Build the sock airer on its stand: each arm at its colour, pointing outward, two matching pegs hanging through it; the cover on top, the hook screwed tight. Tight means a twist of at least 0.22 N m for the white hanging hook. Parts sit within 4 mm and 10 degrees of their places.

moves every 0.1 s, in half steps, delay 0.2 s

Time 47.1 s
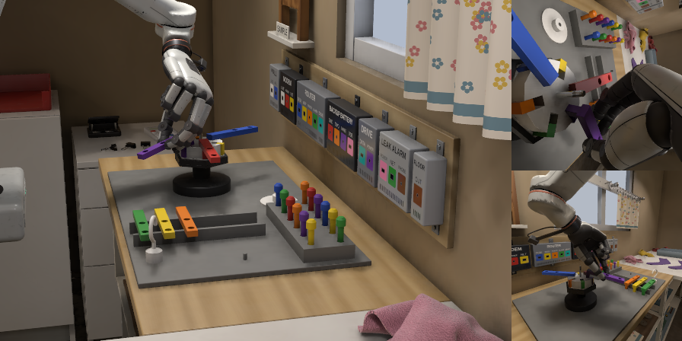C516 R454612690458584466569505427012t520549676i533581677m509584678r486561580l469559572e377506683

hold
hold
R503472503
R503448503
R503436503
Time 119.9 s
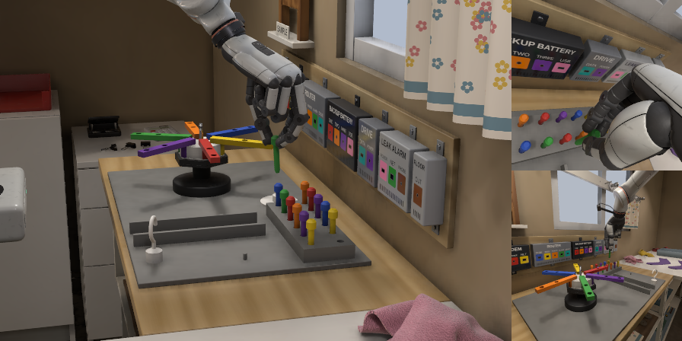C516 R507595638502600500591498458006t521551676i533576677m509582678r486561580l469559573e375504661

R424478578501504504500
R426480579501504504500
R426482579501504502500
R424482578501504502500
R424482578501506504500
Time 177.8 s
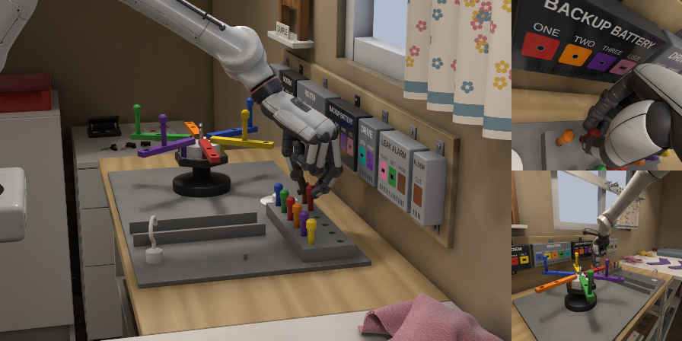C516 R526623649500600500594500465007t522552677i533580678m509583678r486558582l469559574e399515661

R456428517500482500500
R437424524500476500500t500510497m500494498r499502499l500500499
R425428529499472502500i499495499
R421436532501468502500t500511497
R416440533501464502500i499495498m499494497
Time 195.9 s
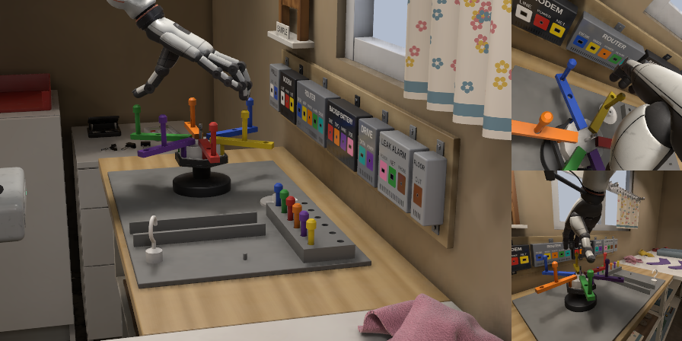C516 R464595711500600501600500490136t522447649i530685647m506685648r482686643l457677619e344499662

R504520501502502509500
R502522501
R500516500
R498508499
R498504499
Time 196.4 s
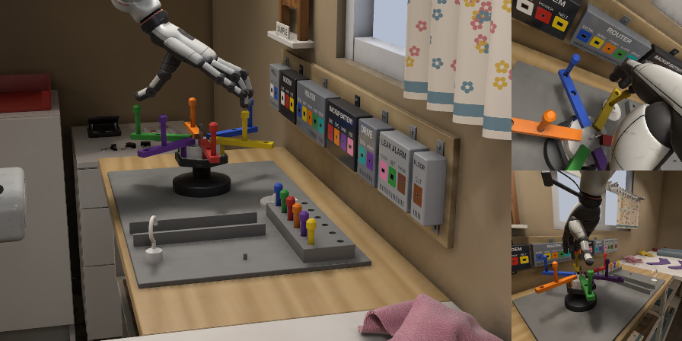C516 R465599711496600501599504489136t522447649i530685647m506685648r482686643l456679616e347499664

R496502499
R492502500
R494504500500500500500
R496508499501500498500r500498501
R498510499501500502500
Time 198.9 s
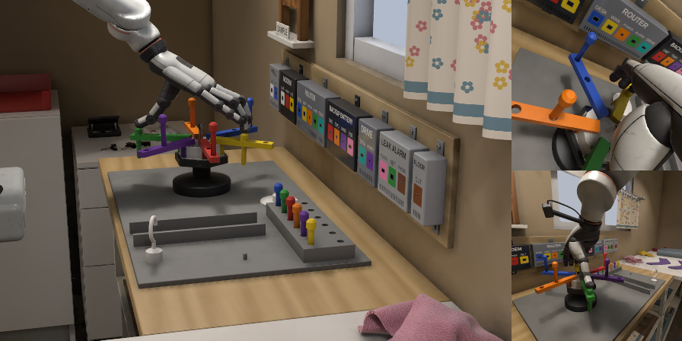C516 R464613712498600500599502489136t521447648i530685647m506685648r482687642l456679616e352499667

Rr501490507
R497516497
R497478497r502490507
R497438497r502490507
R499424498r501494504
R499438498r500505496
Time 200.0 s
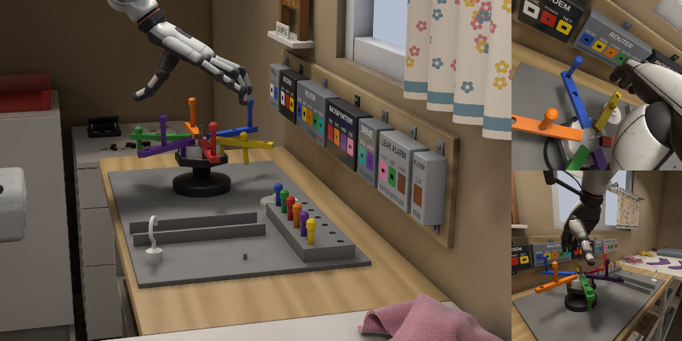C516 R464597712498600500600502495136t521448649i530685647m506685648r482685644l456679616e345499663

R507494498502464501500
R507496498500466500500
R506496500500466500500
R506496500502466501500
R507498498502466501500
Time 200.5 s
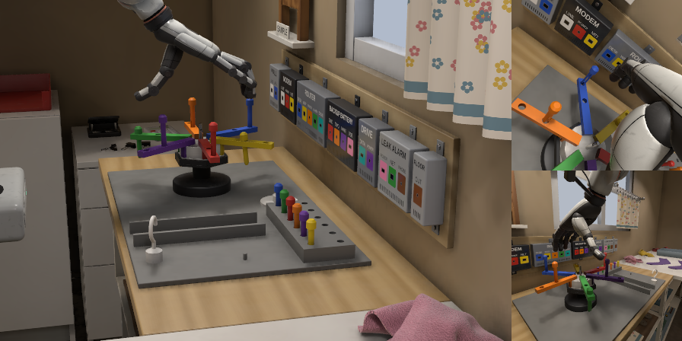C516 R466596712497600499596503527136t521448649i530685647m506685648r482686643l456679616e344499663

R505500497502466501500
R505498497502466501500
R507498498502466501500
R506500500500466500500
R506500500500466500500
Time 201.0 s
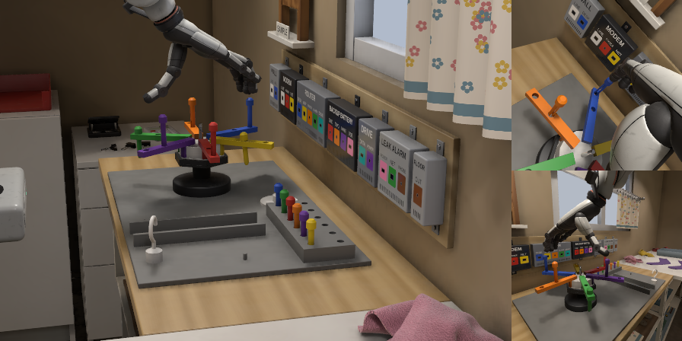C516 R468595712498600499582503557136t521448649i530685647m506685648r482686643l456679616e349499665

R504500499502468501500
R504498499502474501500
R503498497501480502500
hold
R501500498500498500500
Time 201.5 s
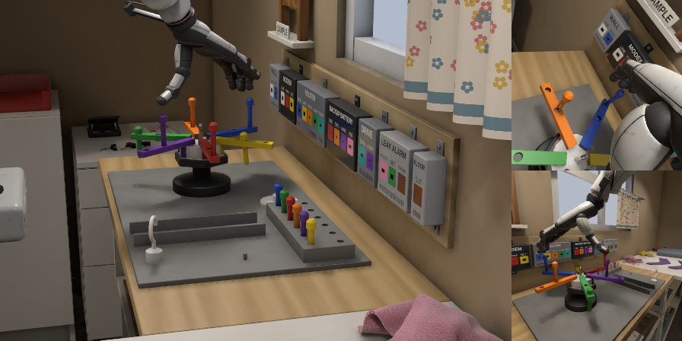C516 R469595712499600498562502579136t521448649i530685647m506685648r482686643l456679616e356500666

hold
hold
R496510499502500499500
R495522496505500497500
R497524497
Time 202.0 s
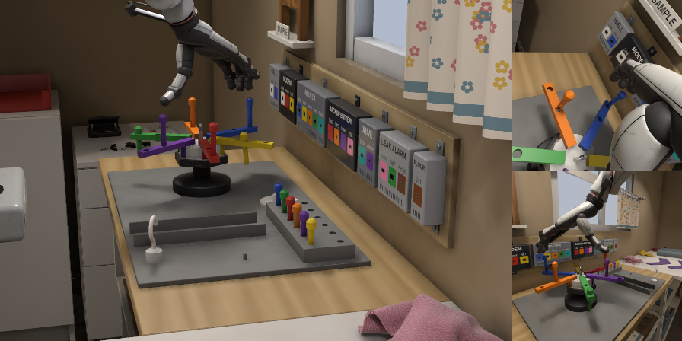C516 R470595712498600499559502580136t521448649i530685647m506685648r482686643l456679616e358500666

R499516498
R498508499501500498500
R498504499
R499504502
R503504503
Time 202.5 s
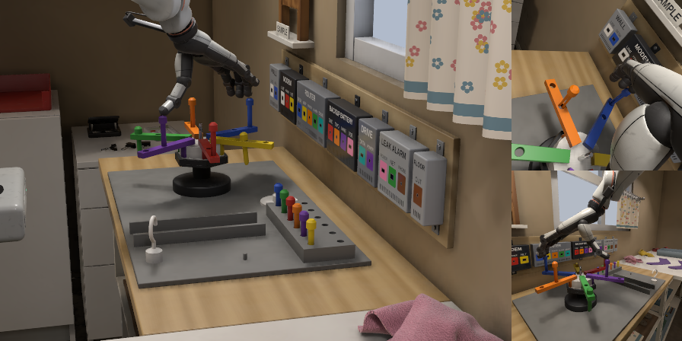C516 R469599712500600500559500580136t521447649i530685647m506685648r482686643l456679616e358500666

R501506502500500500500
R500508500499500502500
R498512499502500499500t501500500
R497514497506500493500
R493518496511500491500
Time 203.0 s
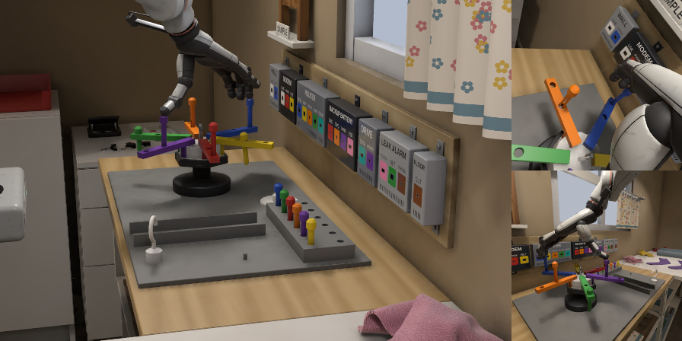C516 R470600712498600499559502580136t521447649i530685647m506685648r482687642l456679616e360500667

R492524498513500489500r501498501
R492528498514500487500
R493528496516502488500
R493528496516502488500r500498502
R495528496514500487500
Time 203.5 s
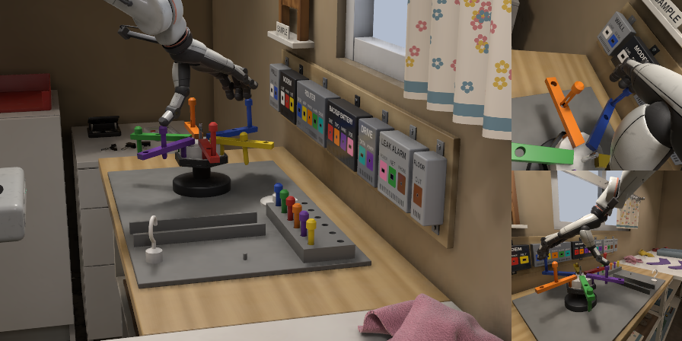C516 R469604712506600505559492580136t521447649i530685647m506685648r483687642l456679616e357500666

R496528499
R498526499504500499500
R499526502498500506500r500497503
R499528502495500509500r500495504
R499532502492500512500
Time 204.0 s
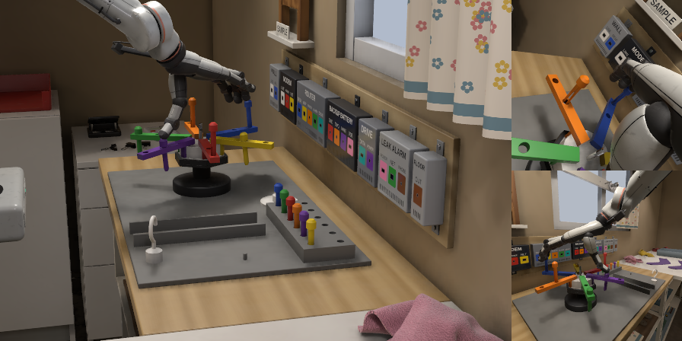C516 R469608712512599510559485579136t521447649i530685647m506685648r483689641l456679616e356500666

R499532502492500514500r499493505
R498534501492500514500r499492506
R498534501490500512500
R496534501493500510500t501500501r500492506
R494530498498500508500r501492506
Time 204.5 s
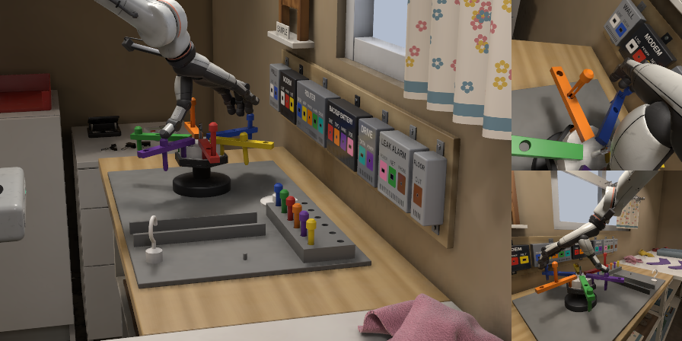C516 R470612712501600501560499580136t521447649i530685647m506685648r481688641l456679616e362500667

R494526498501500504500
Rt501501500r501492506
hold
hold
Rr501492506
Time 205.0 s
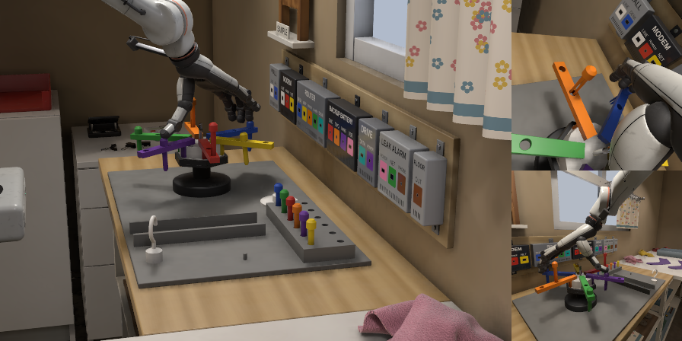C516 R470613712498600496560504580136t522447649i530685647m506685648r482687642l456679616e365501668

Rr501491506
R494498500
R494456500t501501501
R496428499
R499426498t500499500r500503498
R499448498501498502500r499507496
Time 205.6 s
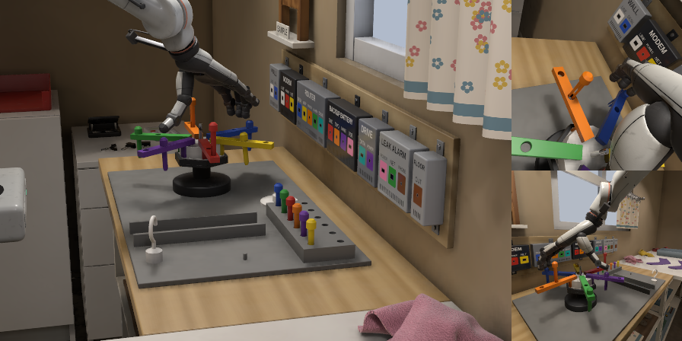C516 R469607712498600497560504580136t522448649i530685647m506685648r483679648l456679616e363501667

R499462496499494502500t499499499r499507496
R498472491500486500500
R497482489502478501500r500501499
R496490486502472501500
R496496484500468500500
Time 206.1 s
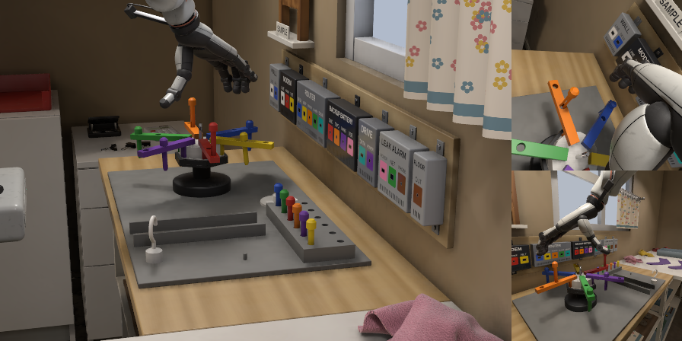C516 R469596711498600498553503584136t521447649i530685647m506685648r482686644l456679616e359500666

R495496482499466502500
R495498482501464502500
R497500482501466502500
R497500482499466502500
R494500484499466502500
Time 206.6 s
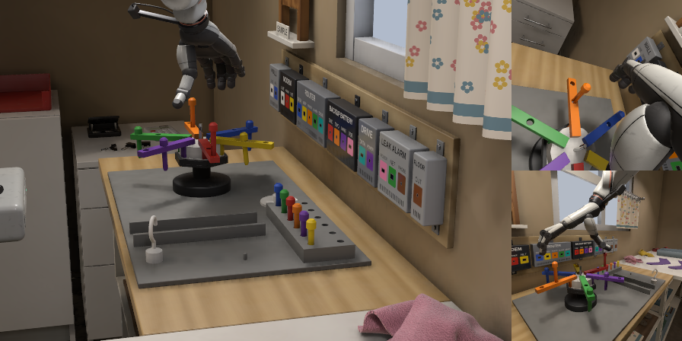C516 R468594707499600498524502597136t521447649i530685647m506685648r482686643l456679616e366501666

R494500484499466502500
R495500482499466502500
R495500482499466502500
R495500482499466502500
R494500484499468502500
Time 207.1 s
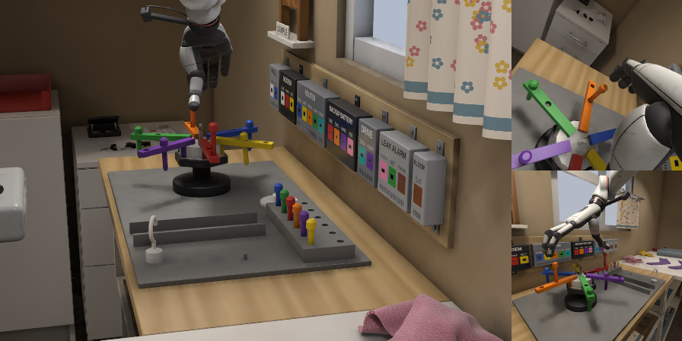C516 R467594702500600498491502600136t521447649i530685647m506685648r482686643l456679616e374503666

R496500484499470502500
R496502486498472501500
R496500491498480501500
hold
hold
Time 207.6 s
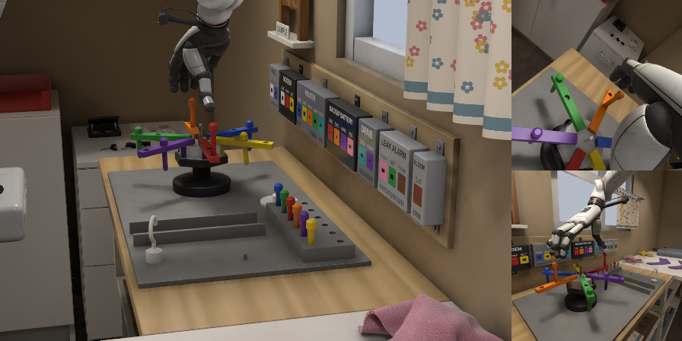C516 R466595699500600498463502593136t521447649i530685647m506685648r482686643l456679616e382506666

hold
R499512496498500499500
R502524494497498497500
R501524496
R498516499
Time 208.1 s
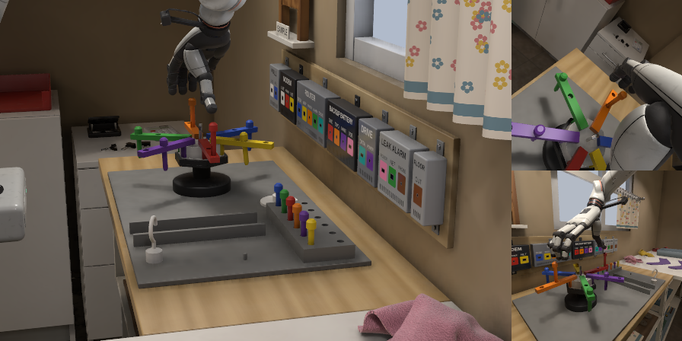C516 R466597698500600497461503592136t521447649i530685647m506685648r482686643l456679616e383507666

R498508499
R499504498
R500502492
R499502487
R501506490500500500500
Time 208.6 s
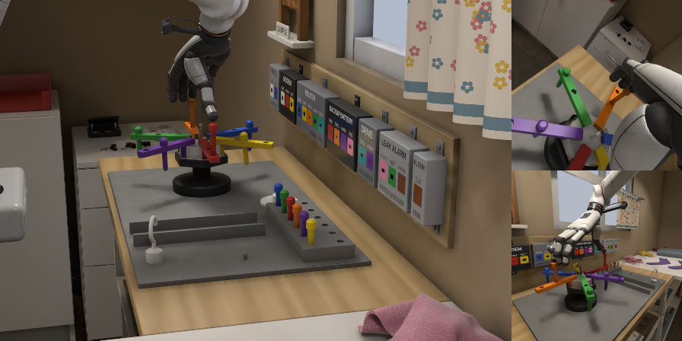C516 R466600698501600497461503592136t521447649i530685647m506685648r482687642l456679616e384507666

R500508494
R499510498r500497502
R496516499494500500500
R496520501488500499500r500496503
R494526500484500498500r500494505
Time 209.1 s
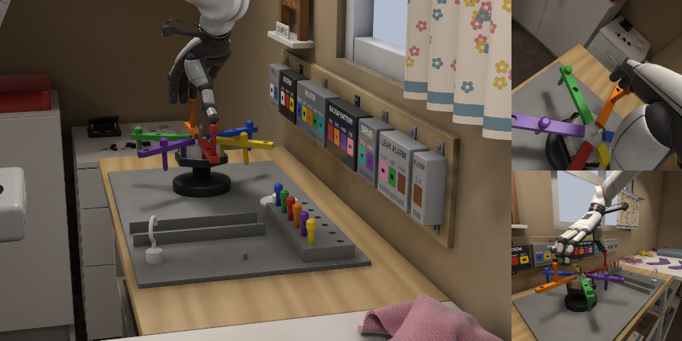C516 R467600697501600497461503592136t521447649i530685647m506685648r482689641l456679616e385507666

R494530500480500497500r500491508
R496532499478500498500r500489509
R497534497478498498500r500487510
R497532497478498498500r501486511
R497534497r501485512
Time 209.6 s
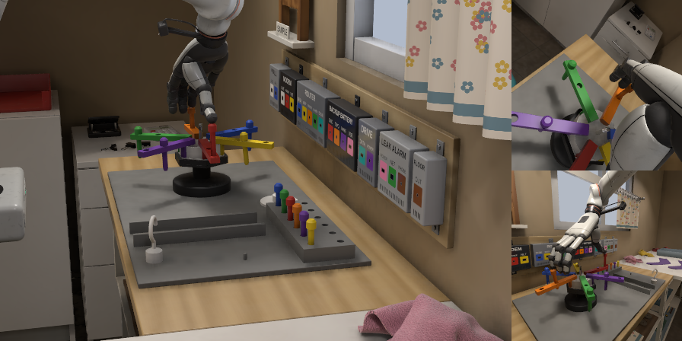C516 R466604697504599487461513591136t521447649i530685647m506685648r482693637l456679616e383506668

R497538495r501484512
R498536491495500503500r501485511
R498536491503500505500r501486510
R499538489509500507500
R499540489510500507500t501500501r501487508
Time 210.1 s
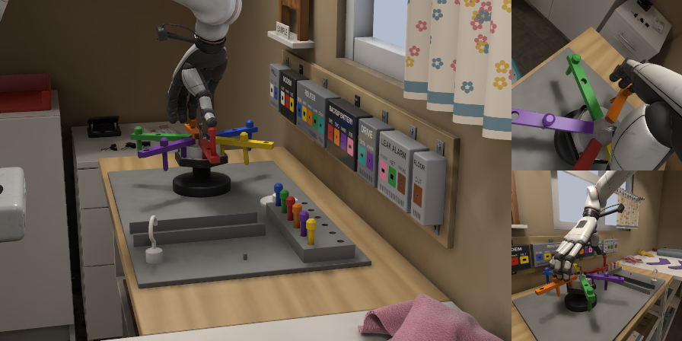C516 R466608698506599484461517591136t521447649i530685647m506685648r482687642l456679616e383506669

R499540489510500507500
R498538491510500507500
R498536493509500507500t500501500r500489507
R498532493505500505500
Rt500501500r500490507
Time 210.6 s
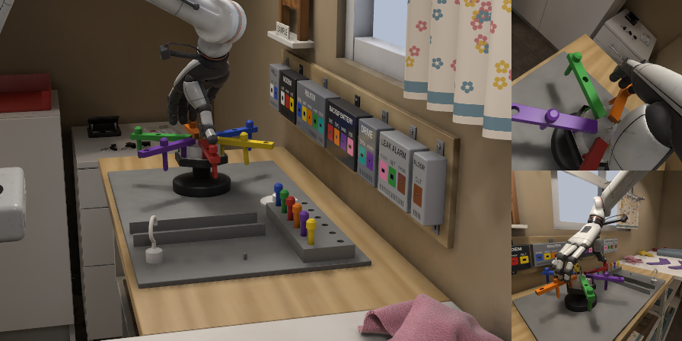C516 R466613698503600497461504592136t522447649i530685647m506685648r483685644l456679616e387508667

hold
hold
Rr500491506
hold
hold
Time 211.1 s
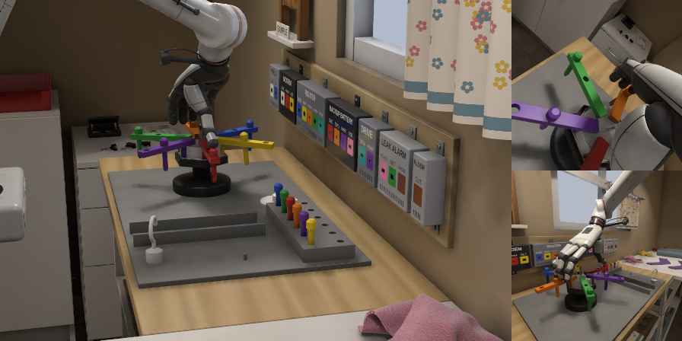C516 R466613697502600500461501592136t521447649i530685647m506685648r482685644l456679616e388509666

hold
R497480495r500491506
R497440495
R499432498r500499501
R498452499r500507495
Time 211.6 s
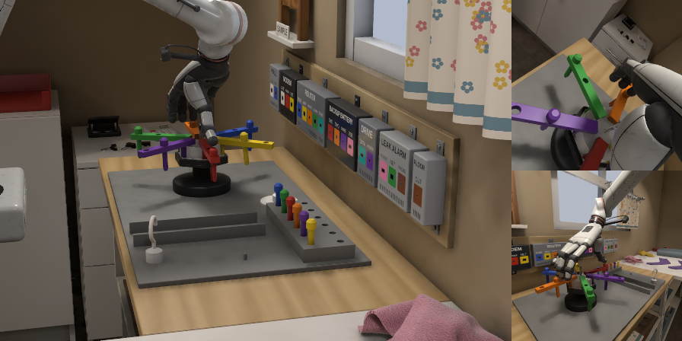C516 R466610697502600499460502592136t521448649i530685647m506685648r482677649l456679616e387508666

R498462499r500509494
R498462499t500499499
R498474499
hold
hold
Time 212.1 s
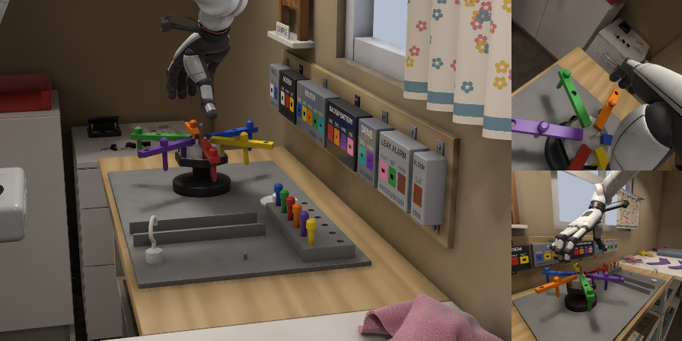C516 R466597697501600498461502592136t521448649i530685647m506685648r482685643l456679616e384507666

hold
hold
Rt500503504i500496506m500498503r500498501
Rt504512512i502488515m501490511r499467514l501490511
Rt500525521i503475524m502479520r500408506l505446533
Rt498529520i503473521m503468524r502382466l511394514
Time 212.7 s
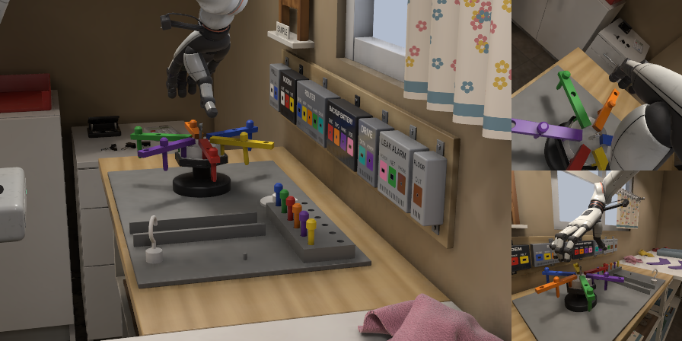C516 R466597697500600498461502592136t521449651i530683650m506685650r482684644l456679616e384507666

Rt501523513i502479513m503478517r504411440l512390463
Rt503514506i501485507m501483510r503462449l509434437
Rt500507503r502493480l504481457
Rt499503501m500496502r501500496l501499483
Rt498501501r500500497l500500494
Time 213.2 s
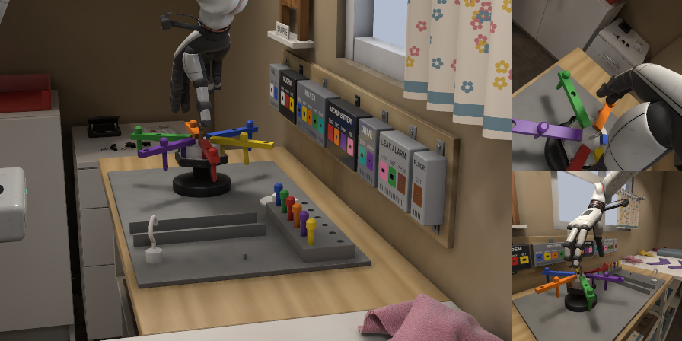C516 R466597697500600498461502592136t524483675i534652676m509652677r485558600l469555594e384507666

Rr500500497l500501496
Rr500500497
R499498498t500504501i500495501m500497500r500500497
R502490492500504500500t500509502i500489501m500491500
R507482483500510500500t500514501i500486500m500488500r500499499
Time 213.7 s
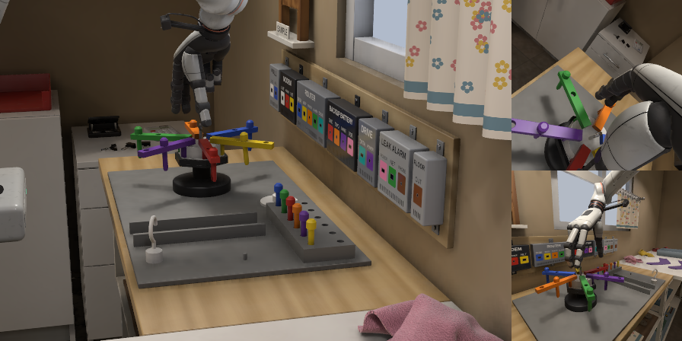C516 R466597697500600498461502592136t522485675i534649677m509650678r486558596l470556585e384507666

R514480473500520500500t500512501i500489500m500488500
R520484464501526498500i500489500m500488500
R525490455501530498500i500487500m500488500
R526494453501532498500t499501498i500488500m500488500
R526496453501532498500t499507499i500488500m500488500
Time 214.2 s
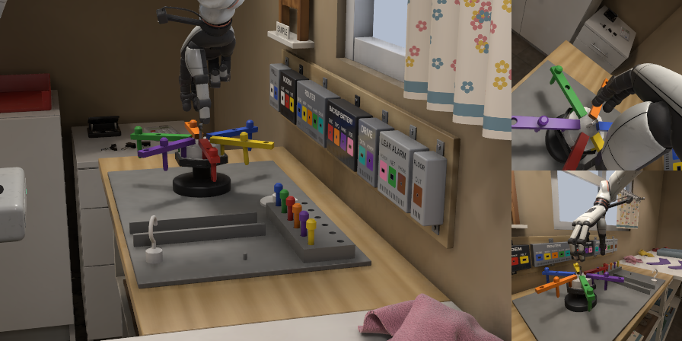C516 R470593690500600498476502597108t522501678i534629678m509632678r486557594l470556585e382506664

R526498453501532498500t500510499i500488500m500488500
R526500453501534498500t500510500i500488500m500488500
R526502453499534498500t500511500i500488500m500488500
R525502455499532498500t500512500i500488500m500488500
R527502454499532496500t500511500i500488500m500488500
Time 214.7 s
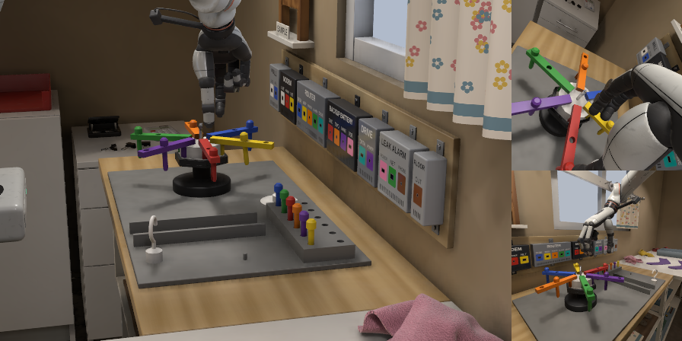C516 R478593678499600499507501600079t521511677i534609678m509613678r486557594l470556585e381506660

R528504452501532496500t500511500i500488500m500488500
R526504453501532498500t500511500i500489500m500488500
R526504453499534498500t500511500i500495500m500489500
R527504454499534498500t500511500i500496500m500495500
R527506454499532498500t500511500m500496500
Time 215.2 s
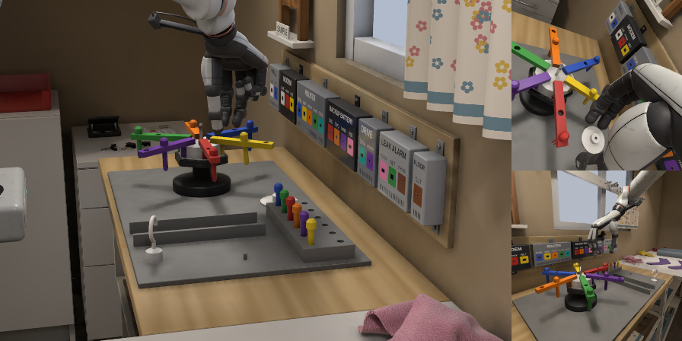C516 R485595665499600499537501593043t521528677i534591678m509594678r486557594l470556585e381506657

R527508454499532498500t500507500i500499500m501500500
R527506454499534498500t500503499i500498499m500497499r500500499l500500499
R525506455499532496500t500502500i500499500m500499500
R525506455499532496500t500501500
R526508453499534498500t500505500i500499500m500499500r500500499l501500499
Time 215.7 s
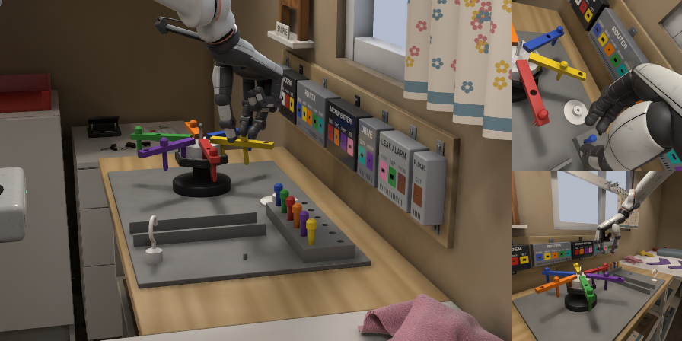C516 R493597653499600500564501577027t521540676i534588678m509589677r486557594l469556585e381506654

R527508454499534498500t500502500i500501500m500501500r500500501l501500500
R527510454499532498500t500502500i500500499m500499500
R527510454499532498500t500501500i500501500m500501500r500500501
R527510456499534498500
R527508456499534498500
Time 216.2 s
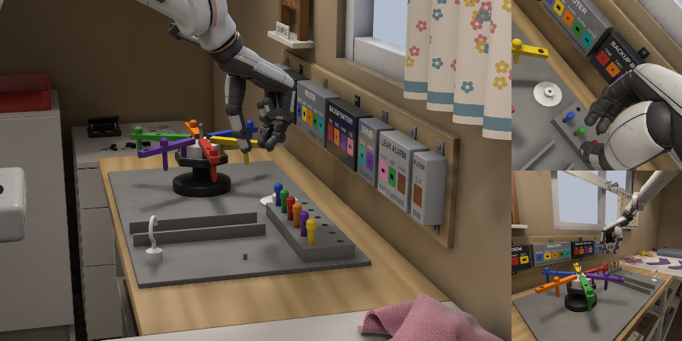C516 R501599640500600500584500554023t522543676i534588677m509588678r486557594l470556584e382507652

R527510456499532498500
R527512456498532499500
R527512456498534499500
R527512454497534497500
R527512454497532497500
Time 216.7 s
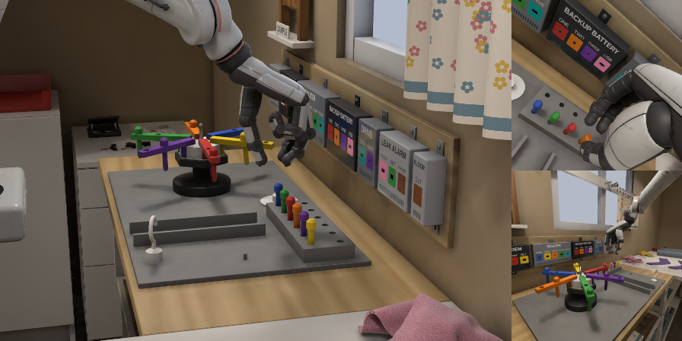C516 R510603626499600501598500522023t522544676i534588678m509589678r486557594l470556584e386509649

R527514456499532498500
R526516458498532499500
R527516456498534499500
R527518456496532499500
R527522456496532499500
